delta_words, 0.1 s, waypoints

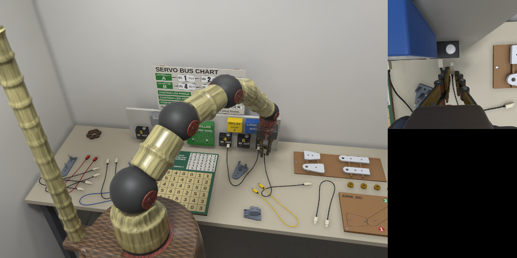R 272 1199 1280, 3 98 17, 98 0 -18, 12. Base. Camera 1264, -3 63 77, 100 5 0

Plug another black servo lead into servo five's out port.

R right 4 away 12 tipaway 0 close 12 B500500500
